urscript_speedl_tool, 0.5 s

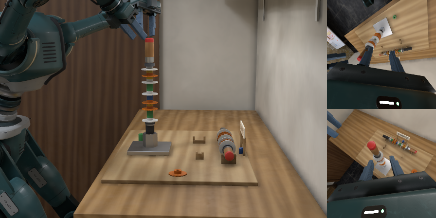R -83 46 1575, 54 70 47, 66 -1 -75, 46. L -62 37 1777, 3 93 -36, 70 23 67, 46. Base. Camera 453, 0 18 98, 100 0 0

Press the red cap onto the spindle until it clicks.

speedl(in_tool([-0.070, 0.082, -0.070, 0.00, 0.00, 0.00]), a=5) # right
rq_move(149) # right
speedl(in_tool([0.000, 0.000, 0.000, 0.00, 0.00, 0.00]), a=5) # left
rq_move(147) # left
set_base([0.000, 0.000, 0.000])
